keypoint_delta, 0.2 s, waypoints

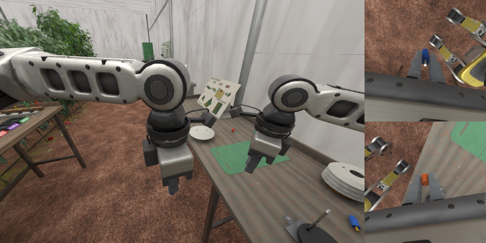R 190 271 239, -7 100 5, 55 0 83, 15. L -23 243 169, -1 100 0, 29 0 -96, 15. Base. Camera 458, 0 48 88, 100 0 0

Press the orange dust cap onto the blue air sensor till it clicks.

R501500500507500513491500488 L500500500496500514504500486 B503500483
